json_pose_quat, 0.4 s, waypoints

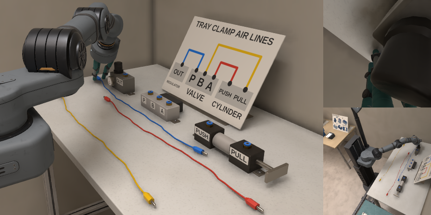R 556 636 876, 8 61 -79, -10 -78 -62, 28. Camera -9 -689 1334, 51 77 -39, 84 -55 0
{"arm": {"position": [0.556, 0.636, 0.876], "rotation": [0.327, -0.943, 0.059, -0.023], "gripper": 0.028}}

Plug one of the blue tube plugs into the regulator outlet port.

{"arm": {"position": [0.556, 0.640, 0.869], "rotation": [0.325, -0.944, 0.058, -0.020]}}
